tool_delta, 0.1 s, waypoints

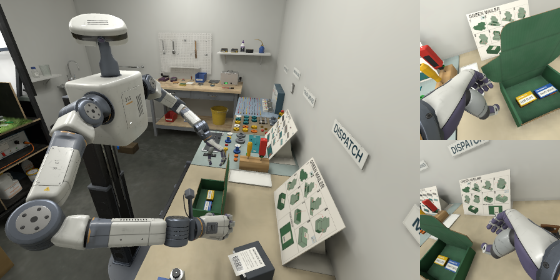R 41 599 521, 13 62 78, 99 0 -16, 36, tips 15 21 124, 21 73 125, 4 72 125, -13 73 122, -27 75 109. L 39 659 949, -8 90 -42, -98 0 17, 43, tips 15 -18 124, 22 -75 125, 4 -76 125, -12 -76 122, -27 -78 110. Base. Camera 812, 0 47 88, 100 -1 0

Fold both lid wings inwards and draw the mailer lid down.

R499500500500500500501t500500500i500500500m500502500r500499500l500500500 L491474474500521500499t500500500i500501500m500502500r500500500l500500500 B500500500
